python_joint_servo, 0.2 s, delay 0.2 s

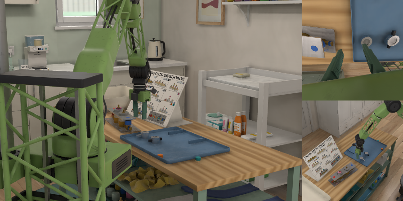R joints -8 48 102 0 30 35, 869 118 96, 0 0 -100, -45 -89 0, 54. Torso joints 726. Base. Camera -1147 -697 628, 92 34 -20, 35 -94 0
arm.servo_j([-0.145, 0.840, 1.772, 0.000, 0.526, 0.610])
arm.gripper.move(0.054)
torso.move(0.726)
base.move(0.000, 0.000, 0.000)

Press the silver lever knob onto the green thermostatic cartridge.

arm.servo_j([-0.105, 0.856, 1.871, -0.001, 0.417, 0.803])
